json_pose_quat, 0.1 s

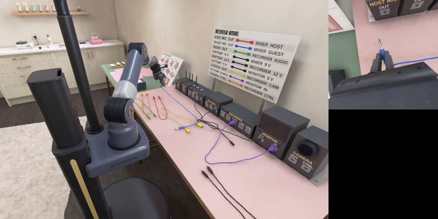R 533 511 908, 42 8 -91, 17 -99 -1, 13. Base. Camera -42 -670 1429, 38 77 -51, 89 -45 -1
{"arm": {"position": [0.533, 0.511, 0.908], "rotation": [0.023, -0.973, -0.082, -0.216], "gripper": 0.013}, "base": [0.000, 0.000, 0.000]}

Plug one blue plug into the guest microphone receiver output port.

{"arm": {"position": [0.524, 0.536, 0.912], "rotation": [0.024, -0.972, -0.088, -0.215], "gripper": 0.000}}
